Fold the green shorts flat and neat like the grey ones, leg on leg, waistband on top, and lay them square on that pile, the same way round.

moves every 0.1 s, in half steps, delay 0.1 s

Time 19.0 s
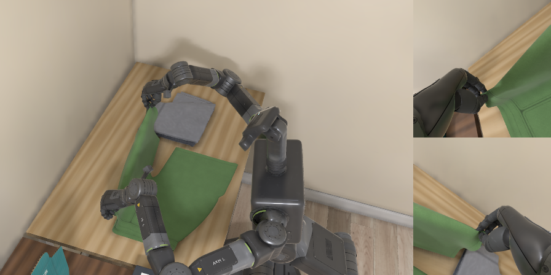C547 R472794562495600502404495527000t512549620i522558626m501559626r487550621l472552609e548788600 L449821457496600501596504473000t518452622i521439626m504448623r488449622l472447609e503786376

R553492484502500505500 L529496489502500505500e512496479
R551496483502500505500e527498513 L528496491502500505500
R549498486 L526498492502500505500
R546498487501500503500 L525498493502500505500
R542500487500500504500 L523500492502500505500
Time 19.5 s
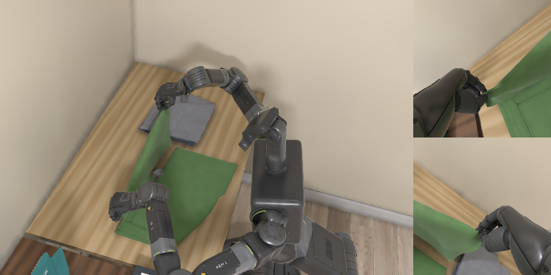C547 R486793558490599503404489527000t512549620i522558626m501559626r487550621l472552609e556788604 L456820455490599503596510473000t518452621i521439626m504448623r488449622l472447609e507785371

R539500488502500505500 L521500491
R536498489 L520500493501500503500
R535498490501500503500 L520500493501500503500
R526500492m503484493 L515500495501500503500
hold
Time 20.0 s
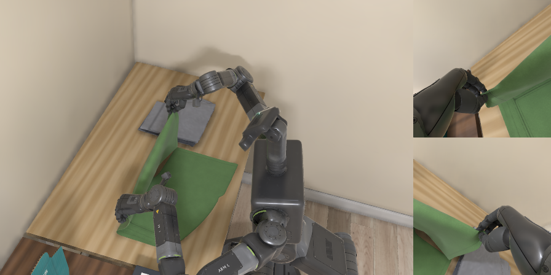C547 R494793556486599504405486527000t512549620i522558626m501560626r487550621l472552609e561788606 L460821454487599504595513474000t518452621i521439626m504448623r488449622l472447609e509786368

hold
Rm504484492
R503496499l500499500
hold
Ri497474488
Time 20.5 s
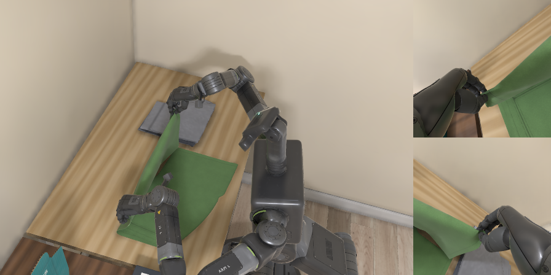C547 R495793556486599504405486527000t513549620i522558626m504559627r488550621l472552609e561788606 L461821454487599504595514473000t518452621i521439626m504448623r488449622l472447609e509786368

Rm501483492
Rt507530481
hold
hold
hold
